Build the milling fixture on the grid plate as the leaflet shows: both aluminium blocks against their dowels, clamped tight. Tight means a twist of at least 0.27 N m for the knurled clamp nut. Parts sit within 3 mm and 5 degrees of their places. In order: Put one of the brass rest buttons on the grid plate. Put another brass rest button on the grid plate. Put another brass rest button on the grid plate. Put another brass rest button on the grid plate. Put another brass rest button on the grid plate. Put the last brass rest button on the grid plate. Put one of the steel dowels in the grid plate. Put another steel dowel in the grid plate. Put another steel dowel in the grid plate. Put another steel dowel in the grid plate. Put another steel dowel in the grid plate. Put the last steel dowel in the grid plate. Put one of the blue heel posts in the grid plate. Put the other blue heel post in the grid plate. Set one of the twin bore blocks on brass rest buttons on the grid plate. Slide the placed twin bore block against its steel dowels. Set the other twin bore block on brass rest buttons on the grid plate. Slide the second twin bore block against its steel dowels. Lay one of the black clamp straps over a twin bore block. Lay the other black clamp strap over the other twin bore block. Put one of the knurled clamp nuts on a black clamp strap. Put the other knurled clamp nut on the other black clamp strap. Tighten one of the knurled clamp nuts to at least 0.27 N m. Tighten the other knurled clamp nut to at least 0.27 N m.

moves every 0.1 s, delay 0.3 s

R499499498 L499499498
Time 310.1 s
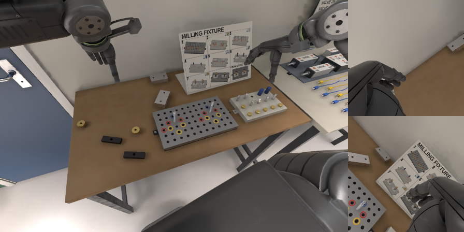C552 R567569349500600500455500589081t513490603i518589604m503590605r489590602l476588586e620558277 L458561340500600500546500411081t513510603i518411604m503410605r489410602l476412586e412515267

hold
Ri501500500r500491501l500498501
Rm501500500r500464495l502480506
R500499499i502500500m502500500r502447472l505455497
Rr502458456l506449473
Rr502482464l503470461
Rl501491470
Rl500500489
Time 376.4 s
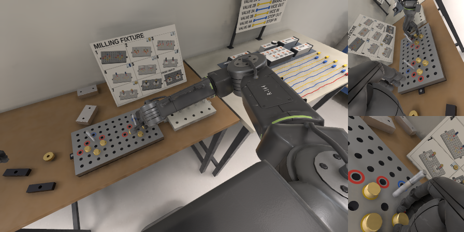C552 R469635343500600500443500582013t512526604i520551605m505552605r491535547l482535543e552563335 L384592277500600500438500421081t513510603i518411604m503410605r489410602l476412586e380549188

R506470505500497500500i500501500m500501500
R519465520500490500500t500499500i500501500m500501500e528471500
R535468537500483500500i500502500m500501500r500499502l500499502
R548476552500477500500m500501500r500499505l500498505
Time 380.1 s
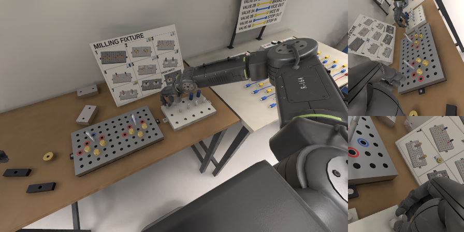C552 R493631371500600500413500550004t513531604i520547605m505547605r491534553l482533548e573552331 L384592277500600500438500421081t513510603i518411604m503410605r489410602l476412586e380549187

R489436490500499500500i498491496r500500498l500500498e504472497
R471442478500497501500e493474501
R454456466500496501500e476479507
R440475456500495501500i498492497r500501498l500501499e461486512
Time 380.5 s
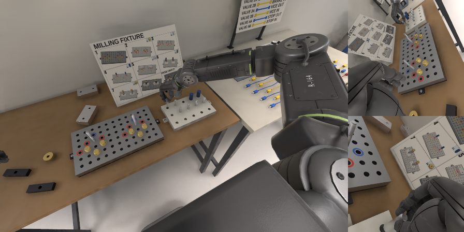C552 R493621371500600500414500550003t513531604i520548606m504545604r492534550l482533545e576548330 L384592277500600500438500421081t513510603i518411604m503410605r489410602l476412586e380549187

R433488452501495501500e450492514
R430496450501495501500e444496513
R430499449500495502500e439500511
R430500448500495502500e435501507
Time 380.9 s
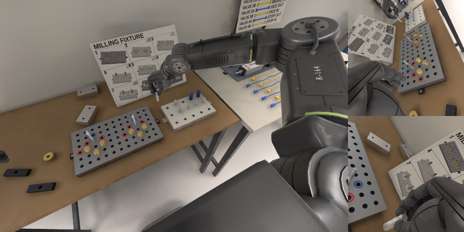C552 R481606362499600500412499547003t513531604i520547605m504545604r492534549l482534544e571540332 L384592277500600500438500421081t513510603i518411604m503410605r489410602l476412586e379549188

R430499448500495502500e433502503
R430500449501495502500e430503498
R430499449501495502500e429505493
R431500449501495502500e428505487
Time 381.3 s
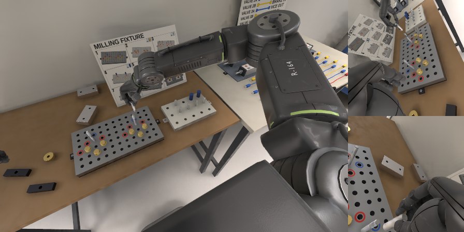C552 R458605346499600501409498542003t513531604i520548605m504545605r492535548l482534543e553540335 L384592277500600500438500421081t513510603i518411604m503410605r489410602l476412586e380549187

R431500449500495502500
R432505450500495502500t500512496r500501499l500501499
R435513453500495502500
R448531462501496502500
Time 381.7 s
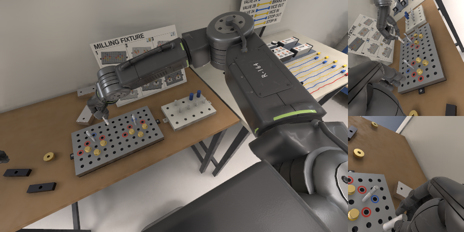C552 R435605330498600501407497537003t513531604i520548605m504545605r492535547l482534543e530540334 L384592277500600500438500421081t513510603i518411604m503410605r489410602l476412586e380549187

R464547473501496502500e462545479
R482552485e480553486
R493546494e492548491
R500530499e499534495
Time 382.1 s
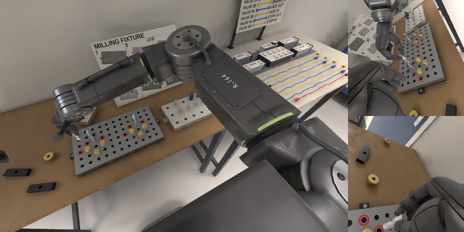C552 R414609315497600501405497532003t513531604i520548605m504545605r492536547l482535542e509545326 L384592277500600500439500421081t513510603i518411604m503410605r489410602l476412586e380549188

hold
R502505500
hold
hold
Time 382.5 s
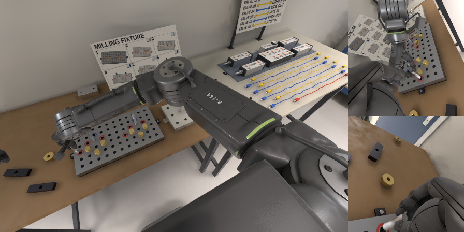C552 R409624311496600501405496530003t513531604i520548605m504545605r492536547l482535542e504560323 L384592277500600500438500421081t513510603i518411604m503410605r489410602l476412586e380549188

hold
hold
hold
R503499500
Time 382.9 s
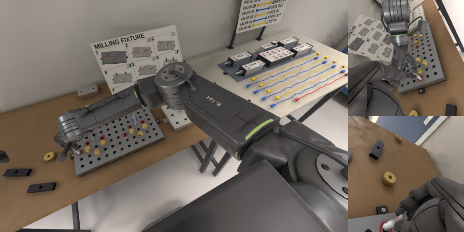C552 R409626311495600502405495530003t513531604i520548605m504545605r492536547l482535542e504562322 L384592277500600500438500421081t513510603i518411604m503410605r489410602l476412586e380549188

hold
Rt499511496i498491496
R502498500
hold
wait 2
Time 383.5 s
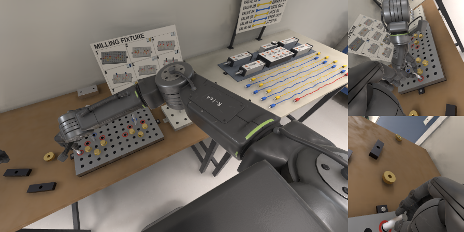C552 R409626312495600502405495530003t512531604i520547605m504545605r492536547l482535542e505562323 L384592277500600500438500421081t513510603i518411604m503410605r489410602l476412586e380549188

hold
R502500500502500500500e500505499
R502501500t502512496i498492497e499510498
R502503500e500512498
R501503500e501511498
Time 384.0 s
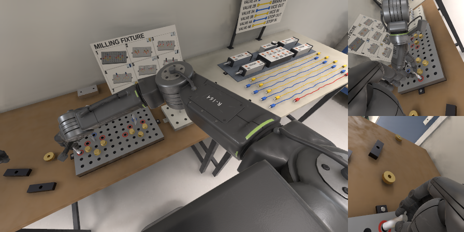C552 R409625312495600502405495530003t511531604i520547605m504546605r492536547l482535542e505562323 L384592277500600500438500421081t513510603i518411604m503410605r489410602l476412586e380549188

R501504499
R501504499
R502505499
R502505499
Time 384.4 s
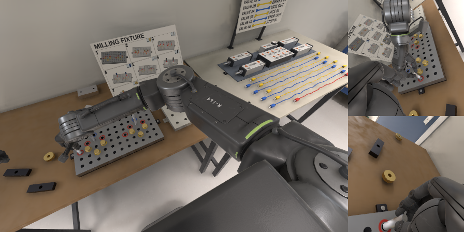C552 R410626312495600503405495530003t512531604i520547605m504545605r492536547l482535542e505565323 L384592277500600500438500421081t513510603i518411604m503410605r489410602l476412586e380549188

R502506499
R501506499e501511497
R501506499e500514496
R501506499e500514496
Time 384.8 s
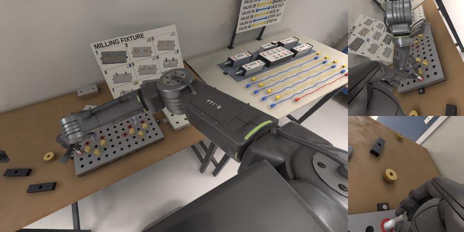C552 R410628312495600503405495530003t512531604i520547605m504545605r492536547l482535542e505566322 L384592277500600500438500421081t513510603i518411604m503410605r489410602l476412586e380549188

R502506499
R502505499
hold
hold
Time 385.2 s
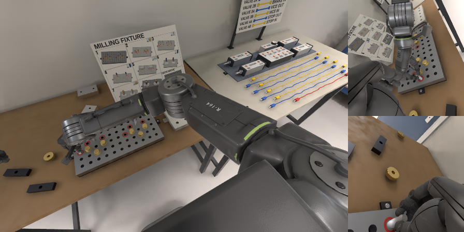C552 R409630312495600503405495530003t512531604i520547605m504545605r492536547l482535542e506570321 L384592277500600500438500421081t513510603i518411604m503410605r489410602l476412586e380549188

hold
Rt501509497i498493497m500496498
Rt500503499i499498499m500499499
R501499499t500499500i500501500m500501500
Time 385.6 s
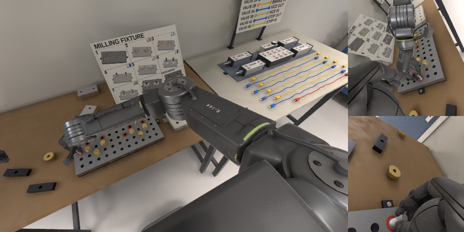C552 R410631312495600503405495530003t512531604i520547605m504546605r492536547l482535542e506571321 L384592277500600500438500421081t513510603i518411604m503410605r489410602l476412586e380549188

R501496499t500499500i500501500m500501500
R501484500t500498500i500502500m500502500
R504468501t500500499i500499500m500501500
R515452507t500497500i500502500m500503500
R529446514500500499500t500494500i500506500m500508500r500500502l500499503
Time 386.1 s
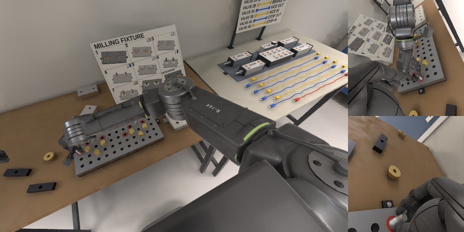C552 R409631312495600503405495530006t512529604i520549605m504547605r492536547l482535542e506571321 L384592277500600500438500421081t513510603i518411604m503410605r489410602l476412586e380549188

R548457524r500499503l500499502e544473528
R563474532499499499500m501505500r500498506l501498505e560480529
R574491538r500499505l500500503e570488526
R578499540499499498500r500500503l500500503e577491521
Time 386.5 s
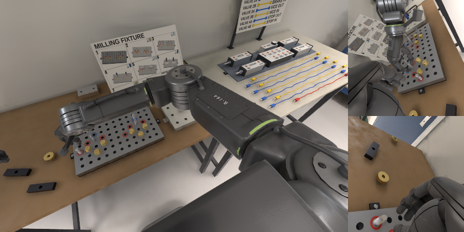C552 R414617314495600504405495530015t512525604i520553605m504553605r492535548l481535544e510565325 L384592277500600500438500421081t513510603i518411604m503410605r489410602l476412586e380549188

R579503540499499498500i500501500r500500502e578493514
R579503540499499498500r500500502l500500501
R579504540498499498500l501499502
R579504541
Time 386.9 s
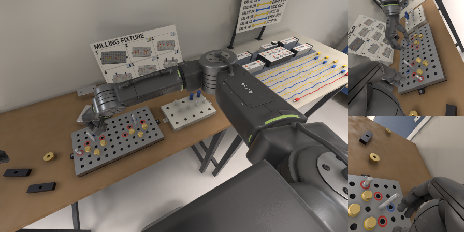C552 R436613326496600503404495529020t512523604i520555605m505556605r492534553l482534548e531560334 L384592277500600500438500421081t513510603i518411604m503410605r489410602l476412586e380549187

R579504541499499498500r500500501e573492489
R579504541e567489485
R579504540499499498500
R579504540
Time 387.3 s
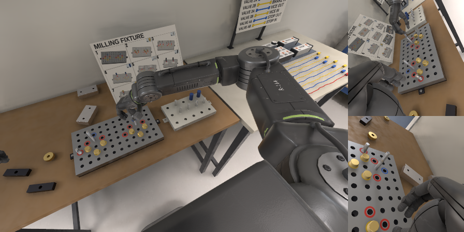C552 R461615339497600502404497528021t512523604i520556605m505556605r492534555l482533550e556558336 L384592277500600500438500421081t513510603i518411604m503410605r489410602l476412586e380549187

R579503541499499499500
R577506540499499499500
R568518535
R555531528
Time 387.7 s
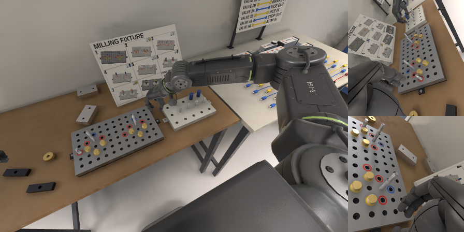C552 R486616352499600501404499527021t512523604i520556605m505556605r492534556l482533550e577555330 L384592277500600500438500421081t513510603i518411604m503410605r489410602l476412586e380549187

R536539518
R519538509500500499500e498510500
R508527503
hold
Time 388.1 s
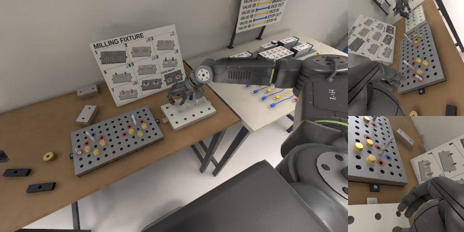C552 R506622363499600500404499526021t512523604i520556605m505556605r492534556l482533550e590556323 L383592277500600500438500421081t513510603i518411604m503410605r489410602l476412586e379549188

R501505499
hold
hold
hold
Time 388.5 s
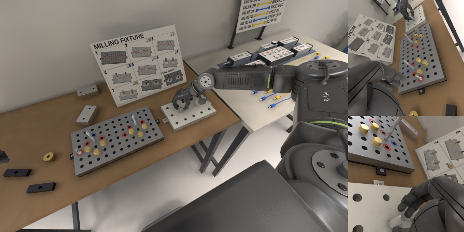C552 R509631365500600500403500526021t512523604i520556605m505556605r492534556l482533550e590559322 L384592277500600500438500421081t513510603i518411604m503410605r489410602l476412586e380549187

hold
hold
R499499499
hold
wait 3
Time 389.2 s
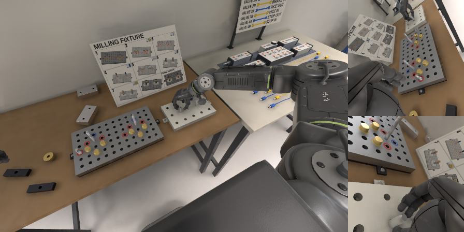C552 R509631365500600500404500526021t512523604i520556605m505556605r492534556l482533550e590559323 L384592277500600500438500421081t513510603i518411604m503410605r489410602l476412586e380549187

R501500499t501503500i499496500m500496500
R501501499
Rt501503500i500495500m500496500
Rt500503500i500495500m500496500
Ri500495500m500496500
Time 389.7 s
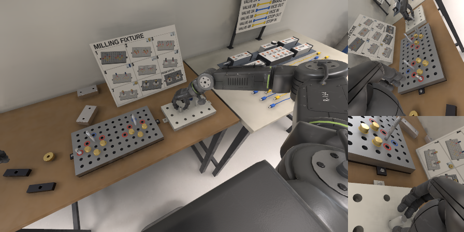C552 R509631365500600500403500526017t512524604i520554605m505554605r492534556l482533550e589559323 L384592277500600500438500421081t513510603i518411604m503410605r489410602l476412586e380549187

Rt500502500i500496500m500496500
Rt500503501
Rt500501501
Rt500504499i499498499m500498499r500500499
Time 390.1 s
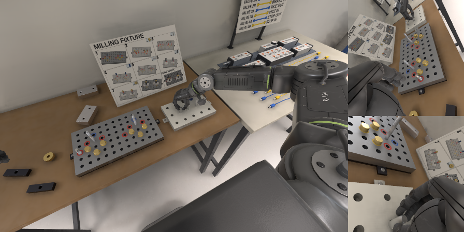C552 R509631365500600500403500526009t513527604i520548605m505549605r492534556l482533550e589559323 L384592277500600500438500421081t513510603i518411604m503410605r489410602l476412586e380549187

Rt501509496i499495498m500496498r500500497l500500498
Rt502514495i499493498m499494497
R500499500t501512495i499494498l501500498
R500495499t501512496i498493498m500493497r500500498l501500498
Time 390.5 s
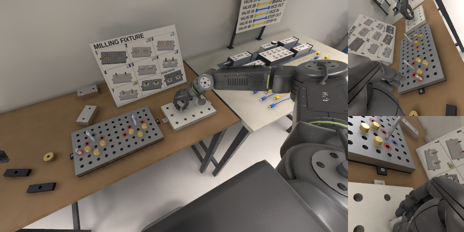C552 R509631365500600500403500526006t513528605i520547605m505548605r492534555l482533550e589559323 L384592277500600500438500421081t513510603i518411604m503410605r489410602l476412586e380549187

R500489499m500492497r500500498
R500476499r500500498l500500498
R496464497i499493497r500500498l500500498
R481452490
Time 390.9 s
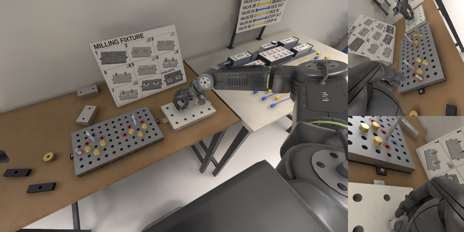C552 R509631365500600500403500526003t513531603i520546605m505548605r492534552l483533547e589559323 L384592277500600500438500421081t513510603i518411604m503410605r489410602l476412586e380549187

R464449482r500500498l500500498
R445457474500500501500e473486518
R431469469e460488524
R423479465i498495498r499501499l500501499e449490527
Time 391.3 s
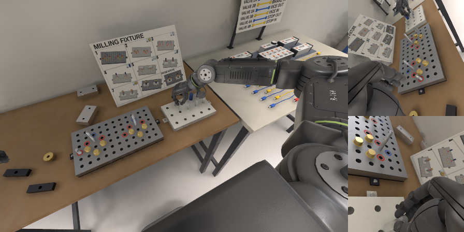C552 R506620364500600500404500526003t513530604i520545605m505547605r492534550l483533545e590556322 L384592277500600500438500421081t513510603i518411604m503410605r489410602l476412586e379549187

R420483463
R420484462501500502500
R421484462
R421484462t500512496r500501499l500501500e428495515
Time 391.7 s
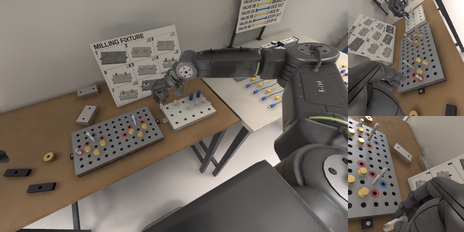C552 R484610354500600500404500526003t513530604i520545605m505547605r492534548l482533543e580552329 L384592277500600500438500421081t513510603i518411604m503410605r489410602l476412586e380549188

R421485463500500502500e424495510
R420485463e422496504
R420485463500500502500e422497497
R420485463501500502500e420497490
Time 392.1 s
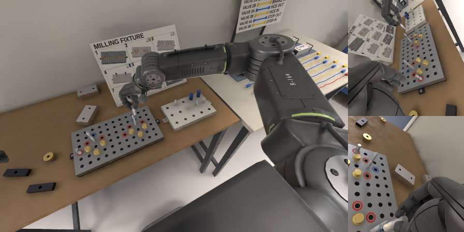C552 R459604342499600501404498526003t513530604i520545605m505547605r491535548l482534543e559551335 L384592277500600500439500421081t513510603i518411604m503410605r489410602l476412586e380549187

R422488463e420497483
R428505466501500503500e427507479 Le498500502
R438526470e437518476
R459550480e457532480
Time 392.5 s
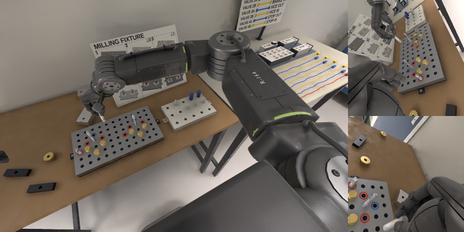C552 R433600331498600501404498526003t513530604i520545605m505547605r492535547l482535543e534549335 L384592277500600500438500421081t513510603i518411604m503410605r489410602l476412586e380549187

R478564489e473538484
R493563497
R500552499
R503533500
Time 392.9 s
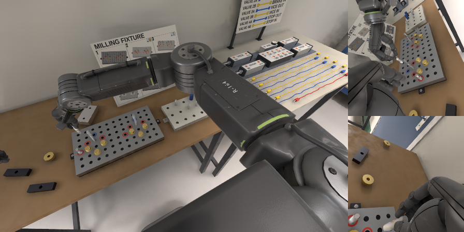C552 R414609322496600501404496526003t513530604i520545605m505547605r492535547l482535543e513553329 L384592277500600500439500421081t513510603i518411604m503410605r489410602l476412586e380549188

R503517500
hold
hold
hold
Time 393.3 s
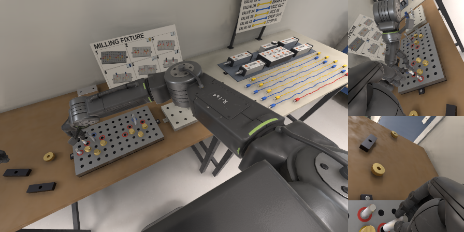C552 R412624321496600501404496526003t513530604i520545605m505547605r492535547l482535543e509563325 L384592277500600500438500421081t513510603i518411604m503410605r489410602l476412586e380549187

hold
Rt499512496i499495498m500492496r500501499
hold
R503499500
hold
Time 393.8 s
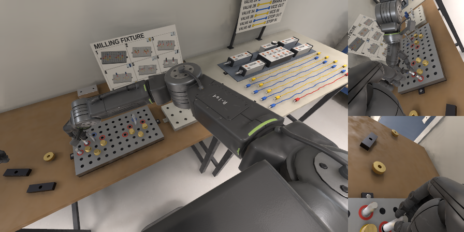C552 R412625322495600501404495526003t513530604i520545605m505547605r492535547l482535543e510564325 L384592277500600500439500421081t513510603i518411604m503410605r489410602l476412586e380549187

hold
hold
hold
hold
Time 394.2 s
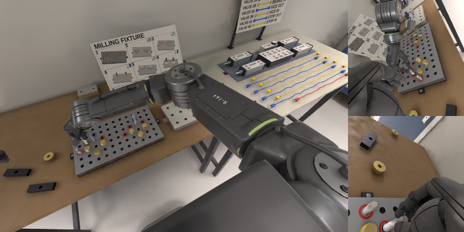C552 R413625322495600501404495526003t512530604i520545605m505547605r492536547l482535543e510564326 L384592277500600500438500421081t513510603i518411604m503410605r489410602l476412586e380549188

R500500499
R500500499501500500500
R500500499
R501500500
R501501500
R501502500
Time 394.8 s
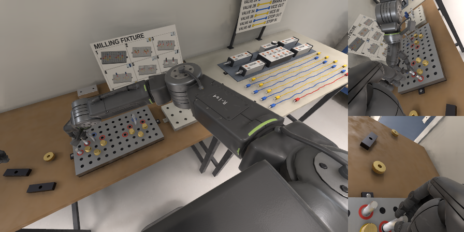C552 R412626322496600502404495526003t512530604i520545605m505547605r492536547l482535543e510564325 L384592277500600500438500421081t513510603i518411604m503410605r489410602l476412586e380549187

R501503499
R501503499
R502504499
R502505499
